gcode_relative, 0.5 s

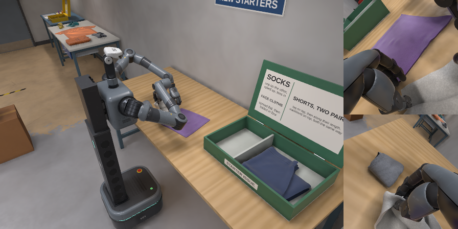R 400 105 96, -1 0 -100, -6 100 0, 0, tips 17 44 121, 25 58 125, 6 58 125, -13 51 121. L 525 66 47, 0 0 -100, 4 100 0, 29, tips 17 -24 124, 26 -69 125, 6 -69 124, -15 -69 121. Base. Camera -310 -1376 1076, 40 72 -56, 85 -52 -6

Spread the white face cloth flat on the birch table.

T2 G91 G1 X0.4 Y-0.4 Z-20.2 A-0.4 B-0.1 C-0.5 S28.5
